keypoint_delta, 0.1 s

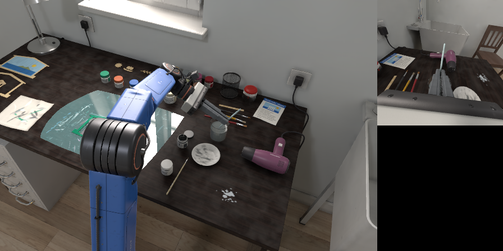R 165 776 769, 83 46 -33, -37 1 -93, 4. Camera 881, 2 73 69, 100 -3 0

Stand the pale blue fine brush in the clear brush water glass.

R500500500504500511495500489
